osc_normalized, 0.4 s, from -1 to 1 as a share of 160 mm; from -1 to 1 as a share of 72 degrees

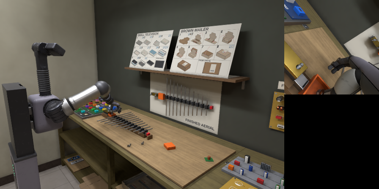R 576 62 66, 4 0 -100, 100 1 4, 50, tips 13 8 104, 20 71 105, 6 71 105, -9 34 55. Base. Camera -235 -1265 572, 62 75 -22, 77 -64 0

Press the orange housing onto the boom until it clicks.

[-0.015, 0.000, -0.050, 0.000, 0.000, 0.000, -0.26, 0.000, 0.000, 0.000, 0.000, 0.000, 0.000, 0.000, 0.000, 0.000, 0.000, 0.000, 0.000, 0.000, 0.000, 0.000]
